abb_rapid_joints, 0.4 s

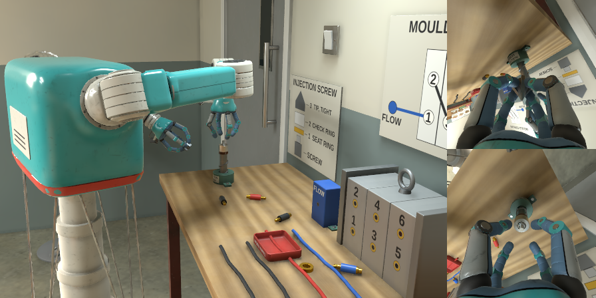R joints 94 18 -75 66 93 -89 80, 500 6 168, 0 -1 -100, 97 -23 1, 45, tips 0 -29 123, 29 0 122, 0 29 122, -29 0 122. L joints 29 53 -43 134 -142 52 135, 416 117 118, 54 -62 -57, 60 76 -26, 15, tips 0 14 121, 14 0 120, 0 -14 121, -14 0 121. Torso joints 452. Base. Camera -332 -1177 520, 55 79 -27, 82 -57 0
T_ROB_R: MoveAbsJ [93.8,18.1,-74.8,66.4,92.9,-89.5,80.0], vmax, fine, tool0;
T_ROB_R: g_MoveTo 45.0;
T_ROB_R: Set_thumb [0.0,-29.4,122.7];
T_ROB_R: Set_index [29.0,0.0,122.5];
T_ROB_R: Set_middle [0.0,29.0,122.5];
T_ROB_R: Set_ring [-29.0,0.0,122.5];
T_ROB_L: MoveAbsJ [29.1,53.1,-42.8,133.9,-142.2,51.9,134.8], vmax, fine, tool0;
T_ROB_L: g_MoveTo 14.7;
T_ROB_L: Set_thumb [0.0,14.2,120.5];
T_ROB_L: Set_index [14.0,0.0,120.3];
T_ROB_L: Set_middle [0.0,-13.9,120.7];
T_ROB_L: Set_ring [-14.2,0.0,120.7];
Set_torso [452.5];
Set_base [0.0,0.0,0.0];

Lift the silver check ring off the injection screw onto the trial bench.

T_ROB_R: MoveAbsJ [91.3,16.8,-77.2,66.1,91.2,-86.1,80.3], vmax, fine, tool0;
T_ROB_R: g_MoveTo 44.2;
T_ROB_R: Set_thumb [0.0,-28.9,123.7];
T_ROB_R: Set_index [28.6,0.0,123.5];
T_ROB_R: Set_middle [0.0,29.1,123.5];
T_ROB_R: Set_ring [-29.1,0.0,123.5];
T_ROB_L: MoveAbsJ [28.8,53.1,-42.9,133.7,-142.4,51.7,134.7], vmax, fine, tool0;
T_ROB_L: g_MoveTo 0.4;
T_ROB_L: Set_thumb [0.0,1.9,113.3];
T_ROB_L: Set_index [-5.0,3.0,108.3];
T_ROB_L: Set_middle [0.0,5.3,108.5];
T_ROB_L: Set_ring [4.8,3.0,108.7];
Set_torso [454.2];
